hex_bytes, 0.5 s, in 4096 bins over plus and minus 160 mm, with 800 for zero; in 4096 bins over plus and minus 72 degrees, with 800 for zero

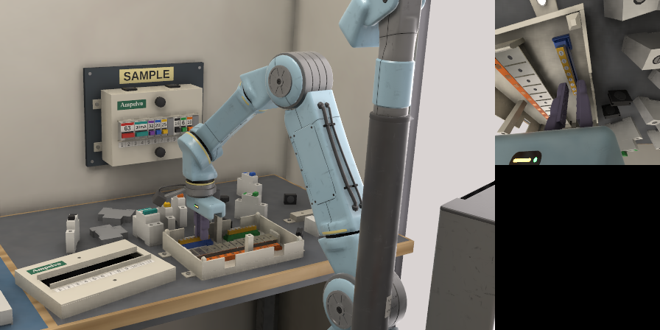R -83 587 1454, 2 100 -2, -53 2 85, 14. Base. Camera 621, 1 28 96, 100 -4 0

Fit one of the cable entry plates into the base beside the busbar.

7257A25637FE7FE790A0B800800800
